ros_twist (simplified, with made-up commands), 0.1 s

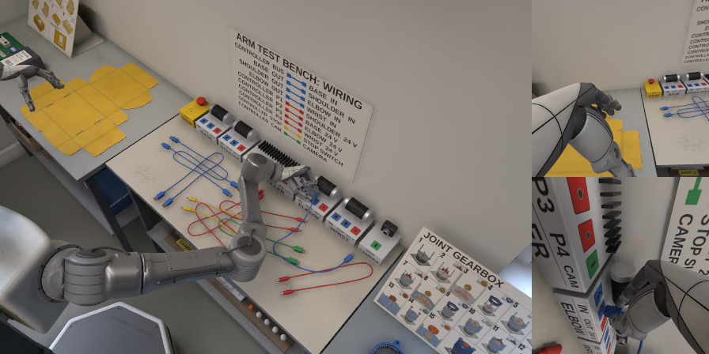R 706 -576 881, -24 -79 -56, 94 -33 6, 2, tips 17 39 133, 17 65 134, 7 49 67, -11 47 60. L 563 331 1122, -1 -44 -90, -100 3 0, 104, tips 9 10 133, 25 -112 135, 6 -113 135, -11 -113 131. Base. Camera -117 -754 2058, 56 24 -79, 40 -92 0

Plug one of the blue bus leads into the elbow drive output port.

right_twist: {linear: {x: 0.000, y: 0.001, z: -0.007}, angular: {x: 0.00, y: 0.00, z: 0.00}}
right_gripper: {position: 0.000}
right_thumb: {thumb_x: 0.000, thumb_y: 0.000, thumb_z: 0.000}
right_index: {index_x: 0.000, index_y: 0.000, index_z: 0.000}
right_middle: {middle_x: 0.000, middle_y: 0.000, middle_z: 0.000}
right_ring: {ring_x: 0.000, ring_y: 0.000, ring_z: 0.000}
left_twist: {linear: {x: 0.000, y: 0.000, z: 0.000}, angular: {x: 0.00, y: 0.00, z: 0.00}}
left_gripper: {position: 0.104}
left_thumb: {thumb_x: 0.000, thumb_y: 0.000, thumb_z: 0.000}
left_index: {index_x: 0.000, index_y: 0.000, index_z: 0.000}
left_middle: {middle_x: 0.000, middle_y: 0.000, middle_z: 0.000}
left_ring: {ring_x: 0.000, ring_y: 0.000, ring_z: 0.000}
cmd_vel: {linear: {x: 0.000, y: 0.000}, angular: {z: 0.00}}
